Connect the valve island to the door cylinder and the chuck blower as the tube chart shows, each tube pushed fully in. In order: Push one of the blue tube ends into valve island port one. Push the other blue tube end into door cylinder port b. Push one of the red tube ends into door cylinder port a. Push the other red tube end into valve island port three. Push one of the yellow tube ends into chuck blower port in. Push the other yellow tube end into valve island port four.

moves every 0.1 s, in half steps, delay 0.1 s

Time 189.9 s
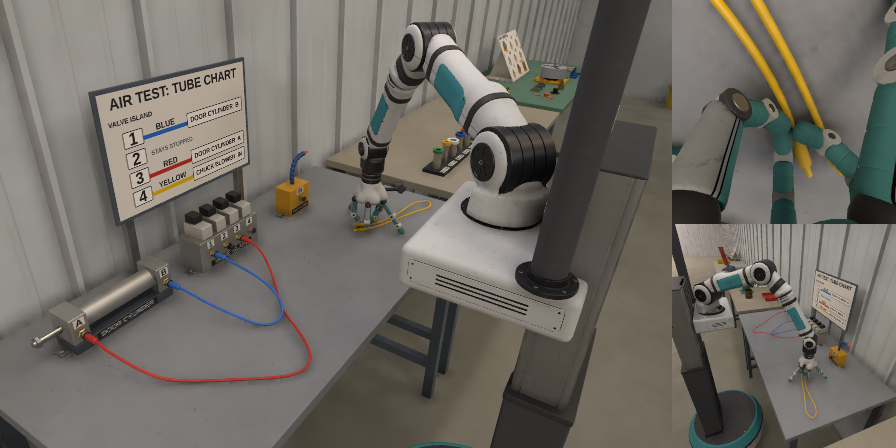C530 R530696595500600500429500430001t500495633i605466636m511511632r496504635l394466636e552553536

R503482497i494502504
R503468497i496501503
R503454497t500517483i499501501m490490489r512485484
R501448498t500514487i500500499m492493492r510487488l503501502
R500462500t500510491i499500500m494495495r508491492
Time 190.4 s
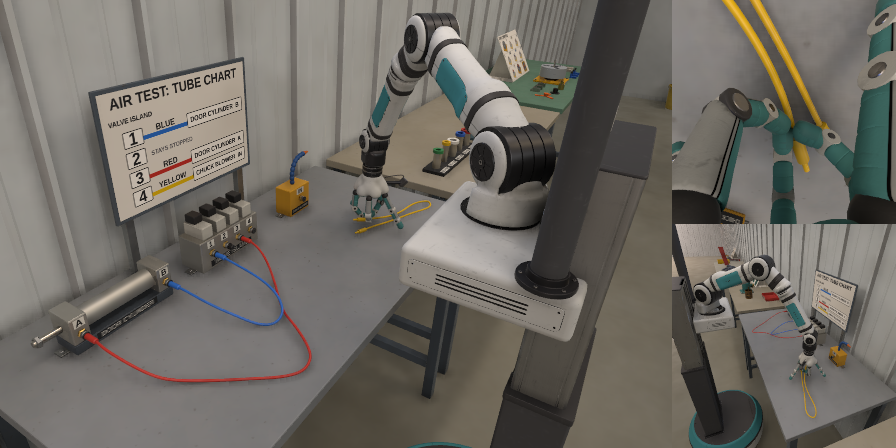C530 R531689595500600500429500430001t500495634i599468641m511511632r496504635l400467640e553548534

R500484497
Ri496501502
Ri495502503
hold
R491494492500512500500i497501502
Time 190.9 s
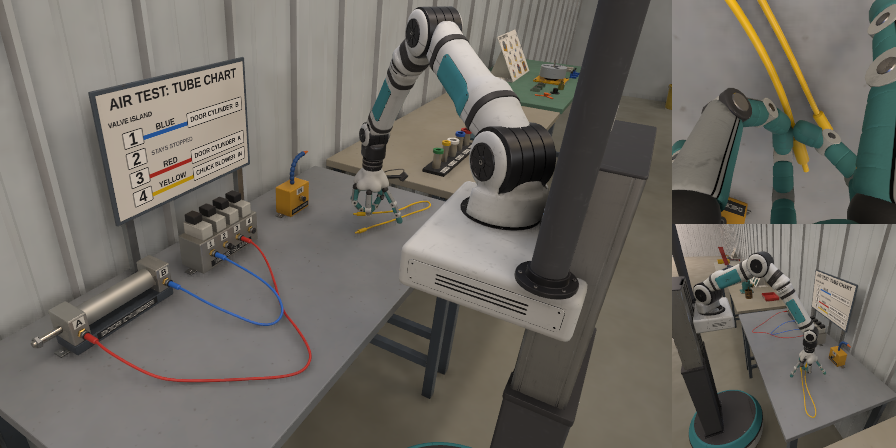C530 R531686595500600500429500430001t500495634i594469643m511511632r496504635l402468641e553545533

R477488483500526500500
R463486479500542500500t500511490i499500500m493495494r509490491
R456488478500556500500t500513488i501500499m492493492r510488489
R454492490500562500500t500515486i500500499m491492491r511487487
R452496504500564500500t500516484i499501500m490490489r512485485
